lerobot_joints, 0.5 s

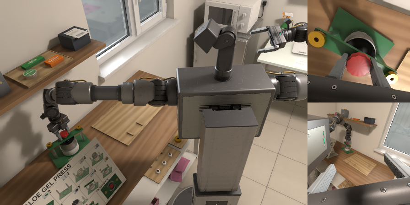R joints 48 66 -7 126 -47 49 -107, 374 -234 556, -4 99 -15, 92 10 38, 110. L joints 38 102 -81 68 -52 24 -54, 162 821 145, 0 0 -100, 87 -49 0, 49. Torso joints 847. Base. Camera -723 218 1156, 74 6 -66, 2 -100 -7
{"right_j1.pos": 48.5, "right_j2.pos": 66.0, "right_j3.pos": -6.5, "right_j4.pos": 125.9, "right_j5.pos": -47.3, "right_j6.pos": 49.3, "right_j7.pos": -106.9, "right_grip.pos": 100, "left_j1.pos": 37.7, "left_j2.pos": 101.9, "left_j3.pos": -81.5, "left_j4.pos": 67.8, "left_j5.pos": -51.6, "left_j6.pos": 23.9, "left_j7.pos": -54.1, "left_grip.pos": 44, "t1.pos": 846.8, "forward.pos": 0.0, "left.pos": 0.0, "turn_left.pos": 0.0}

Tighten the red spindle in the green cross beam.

{"right_j1.pos": 48.4, "right_j2.pos": 66.0, "right_j3.pos": -6.4, "right_j4.pos": 125.9, "right_j5.pos": -47.2, "right_j6.pos": 49.4, "right_j7.pos": -106.9, "right_grip.pos": 100, "left_j1.pos": 21.6, "left_j2.pos": 103.1, "left_j3.pos": -74.0, "left_j4.pos": 70.0, "left_j5.pos": -42.8, "left_j6.pos": 27.6, "left_j7.pos": -112.0, "left_grip.pos": 40, "t1.pos": 846.8, "forward.pos": 0.0, "left.pos": 0.0, "turn_left.pos": 0.0}
